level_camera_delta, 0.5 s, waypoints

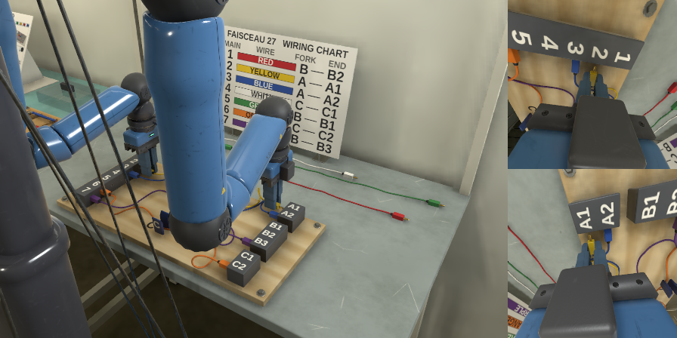R 41 637 881, 0 100 1, -54 1 -84, 11. L -274 639 1027, 0 100 1, 54 -1 84, 11. Base. Camera 1534, 0 53 85, 100 0 0

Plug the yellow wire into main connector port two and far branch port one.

R503503498499500500489 L498502502499500501489 B500500500
